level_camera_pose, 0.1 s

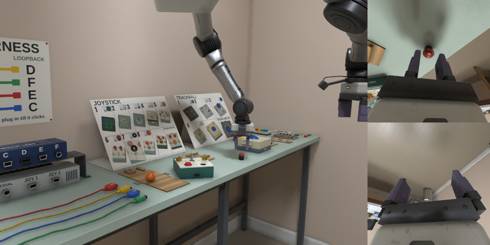R 538 115 938, 0 100 0, -5 0 100, 94. L 260 302 1301, 0 100 0, 98 0 -22, 36. Base. Camera 362, 0 15 99, 100 -1 0
R634529485500600500495500600094 L565575575500600500598500478036 B500500500

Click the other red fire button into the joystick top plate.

L565576575
